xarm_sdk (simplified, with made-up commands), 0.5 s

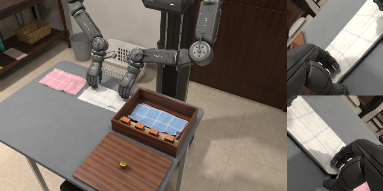R 422 -206 21, 2 1 -100, 98 17 2, 31, tips 12 18 105, 17 61 106, 3 62 105, -11 62 103, -23 64 92. L 418 -40 21, 2 0 -100, -99 14 -2, 31, tips 13 -17 105, 18 -61 105, 4 -61 105, -10 -62 103, -23 -63 92. Base. Camera 1209 502 848, -66 -36 -66, -48 87 0
right.set_servo_cartesian([422.1, -206.4, 20.7, 178.7, -0.2, 100.0])
right.set_gripper_position(330)
right.move_thumb(12.4, 17.5, 104.7)
right.move_index(17.4, 61.0, 105.8)
right.move_middle(3.3, 61.7, 105.5)
right.move_ring(-10.6, 61.8, 102.5)
right.move_little(-22.9, 63.7, 91.5)
left.set_servo_cartesian([418.5, -39.8, 21.0, -178.9, 0.1, -97.9])
left.set_gripper_position(331)
left.move_thumb(12.7, -17.3, 104.7)
left.move_index(17.5, -61.4, 105.2)
left.move_middle(3.6, -61.1, 105.4)
left.move_ring(-10.3, -62.3, 102.6)
left.move_little(-23.3, -63.4, 91.7)
base.move(0.0, 0.0, 0.0)

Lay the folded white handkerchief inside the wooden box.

right.set_servo_cartesian([422.2, -206.5, 14.3, 178.7, -0.2, 100.0])
right.set_gripper_position(328)
right.move_thumb(12.5, 17.3, 104.7)
right.move_index(17.3, 61.1, 105.7)
right.move_middle(3.4, 61.2, 105.7)
right.move_little(-22.9, 63.9, 91.5)
left.set_servo_cartesian([418.1, -39.6, 13.8, -178.9, 0.1, -97.9])
left.set_gripper_position(332)
left.move_thumb(12.8, -17.1, 104.7)
left.move_index(17.5, -61.5, 105.2)
left.move_middle(3.6, -61.2, 105.3)
left.move_ring(-10.3, -62.4, 102.5)
left.move_little(-23.2, -63.6, 91.7)
base.move(0.1, 0.0, 0.0)
